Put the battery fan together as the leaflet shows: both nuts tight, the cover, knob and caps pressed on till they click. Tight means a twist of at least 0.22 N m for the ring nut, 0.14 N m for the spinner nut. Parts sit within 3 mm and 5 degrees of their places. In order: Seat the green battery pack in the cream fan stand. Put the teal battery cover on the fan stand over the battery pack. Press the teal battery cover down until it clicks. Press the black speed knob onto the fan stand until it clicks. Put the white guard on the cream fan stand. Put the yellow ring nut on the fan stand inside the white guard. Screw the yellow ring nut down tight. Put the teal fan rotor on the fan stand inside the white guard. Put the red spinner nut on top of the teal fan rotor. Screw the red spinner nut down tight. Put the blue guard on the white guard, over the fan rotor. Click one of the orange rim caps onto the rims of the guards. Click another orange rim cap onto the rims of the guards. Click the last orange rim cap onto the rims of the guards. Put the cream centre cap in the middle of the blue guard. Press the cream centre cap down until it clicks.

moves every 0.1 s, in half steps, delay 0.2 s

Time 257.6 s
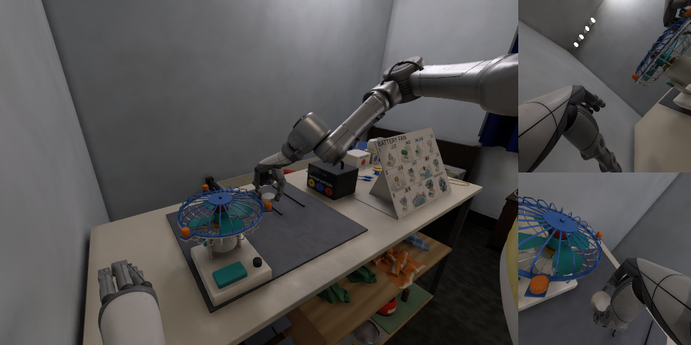C523 R505582405499600500412500548023t514524634i516577635m507548568r489545561e605502428 L445589313440559555524578442103t509510633i525388635m507387635r489387631e533601206

R456438460t501520495
R441458447t501520495
R431476437t501520495
R425490433t501520495e398502476
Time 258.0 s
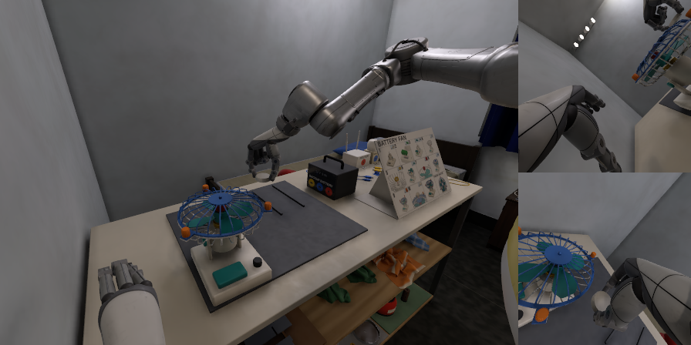C523 R498567399500600500412500548023t514524634i516577635m507548568r489547560e596495426 L445589313440559555524578442103t509510633i525388635m507387635r489387631e533601206

R425498433t501520495e401504473
R428498434t501520495e406508469
R437500442t501520495e419508469
R458506460t501520495
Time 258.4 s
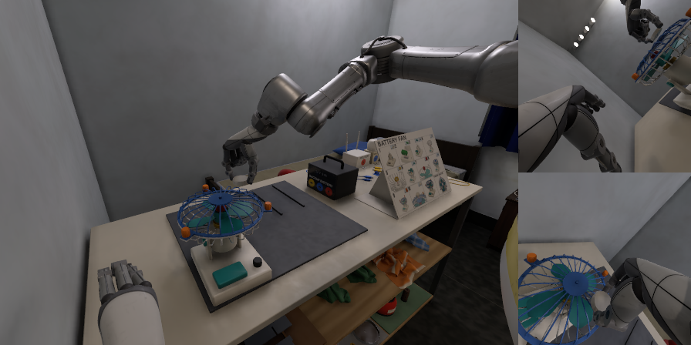C523 R482566385501600500412501548023t514524634i516577635m507548568r489547560e575496421 L445589313440559555524578442103t509510633i525388635m507387635r489387631e533601206

R479510478t501520495
R495506491t500520495
Rt500520495
Rt500520495
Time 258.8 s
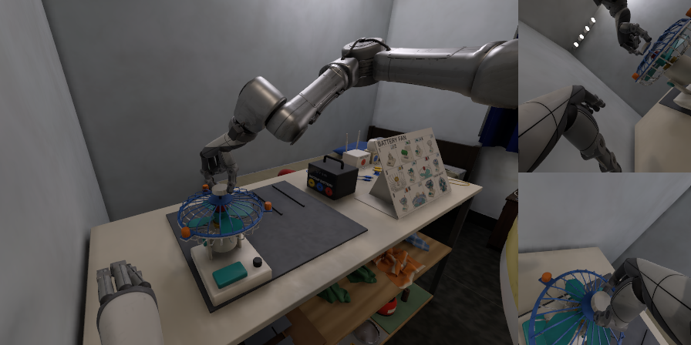C523 R474567378501600500412501548023t514524634i516577635m507548568r489547560e568497417 L445589313440559555524578442103t509510633i525388635m507387635r489387631e533601206

Rt500520495
R502500499t500520495
R502502499t500520495
R502506499t500520495
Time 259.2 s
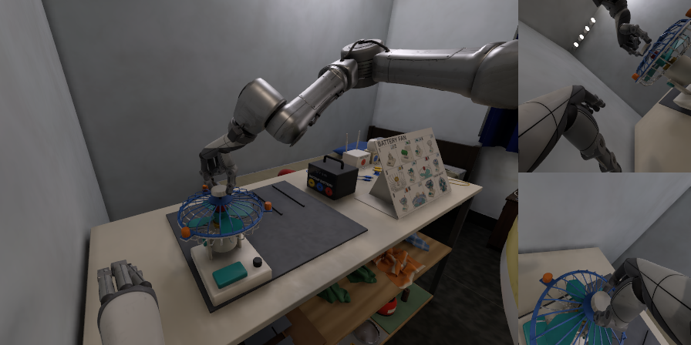C523 R473567377500600500412500548023t514524634i516577635m507548568r489547560e567497417 L445589313440559555524578442103t509510633i525388635m507387635r489387631e533601205

R502508499t500520495
R502510499t500520495
R502510499t500520495
R502510499t500520495
